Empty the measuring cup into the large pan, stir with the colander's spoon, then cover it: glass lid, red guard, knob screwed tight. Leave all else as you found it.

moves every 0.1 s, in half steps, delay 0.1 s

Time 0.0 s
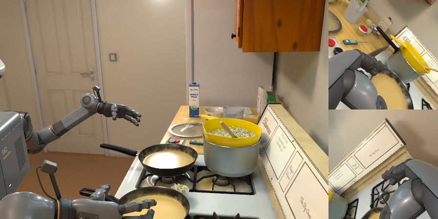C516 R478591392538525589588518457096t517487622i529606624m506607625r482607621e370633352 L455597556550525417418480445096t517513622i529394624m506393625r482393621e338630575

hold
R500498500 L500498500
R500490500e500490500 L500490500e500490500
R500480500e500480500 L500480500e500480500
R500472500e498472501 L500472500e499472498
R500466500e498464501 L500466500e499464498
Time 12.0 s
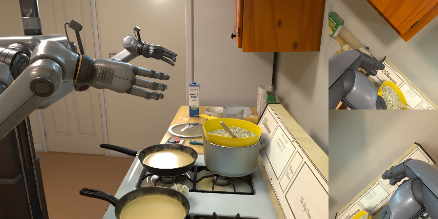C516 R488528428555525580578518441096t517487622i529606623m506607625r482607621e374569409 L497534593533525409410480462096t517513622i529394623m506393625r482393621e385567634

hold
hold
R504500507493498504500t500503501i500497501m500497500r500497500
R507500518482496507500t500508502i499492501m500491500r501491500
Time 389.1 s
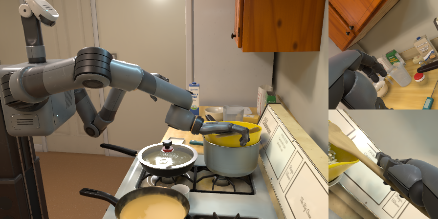C516 R558599475553582477583445493000t567595579i527581605m506584611r484579605e455525439 L494575583542588523424548456065t517494624i527413624m506412625r487460567e410616590

hold
hold
Rt499500500
hold
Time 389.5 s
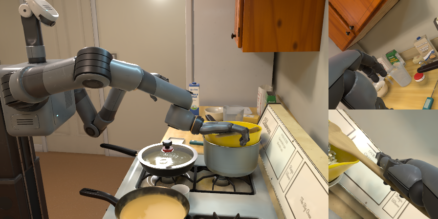C516 R558599475553582477583445493000t567595579i527581605m506584611r484579605e455525439 L494575583542588523424548456065t517494624i527413624m506412625r487460567e410616590

hold
hold
Rt500501500
hold
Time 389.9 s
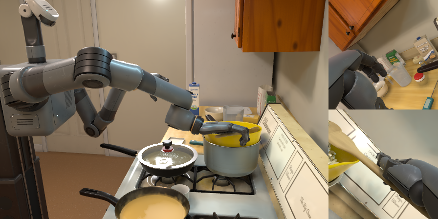C516 R558599475553582477583445493000t566595579i527581605m506584611r484579605e455525439 L494575583542588523424548456065t517494624i527413624m506412625r487460567e410616590

hold
hold
Rt501500500
hold
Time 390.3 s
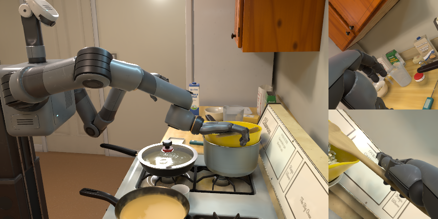C516 R558599475553582477583445493000t566596579i527581605m506584611r484579605e455525439 L494575583542588523424548456065t517494624i527413624m506412625r487460567e410616590

Rt501499500
Rt501499500
hold
hold
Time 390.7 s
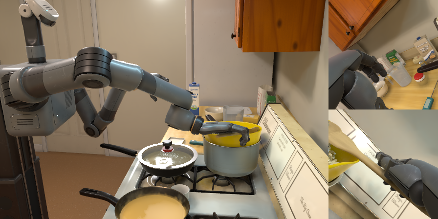C516 R558599475553582477583445493000t568595579i527581605m506584611r484579605e455525439 L494575583542588523424548456065t517494624i527413624m506412625r487460567e410616590

Rt499500500
R500498500
R501492502502498499500t498500500
R503482503t499500500
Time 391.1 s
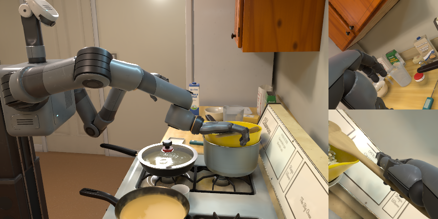C516 R558599475553582477583445493000t567595579i527581605m506584611r484579605e455524439 L494576583542588523424548456065t517494624i527413624m506412625r487460567e410616590

R504470505
R505460503t501500500
R506452500
R502446496501502502500
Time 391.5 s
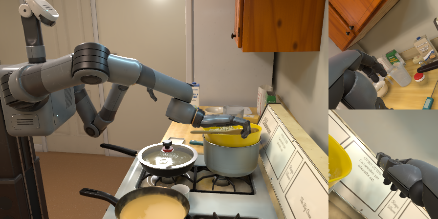C516 R559591475553582478583444493000t567595579i527581605m506584611r484579605e454522438 L494576583542588523424548456065t517494624i527413624m506412625r487460567e410616590

R494442487
R481442472501504502500
R459450453503508500500
R438462440504512502500
